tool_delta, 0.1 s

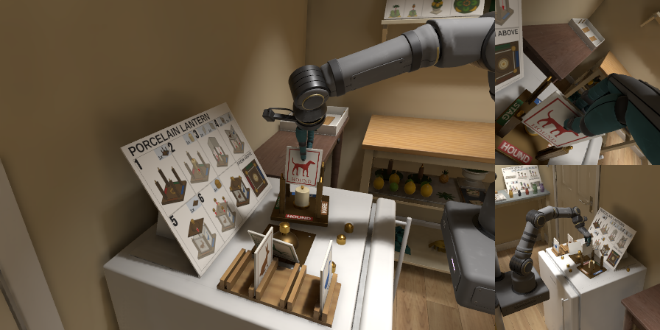R 127 276 693, -2 100 9, 33 -8 94, 1, tips 11 32 105, 18 45 106, 4 46 106. Base. Camera 459, -1 40 92, 100 3 0

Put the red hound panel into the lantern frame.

R502498517499496500499t500505498i501498498m500498499 B500500500
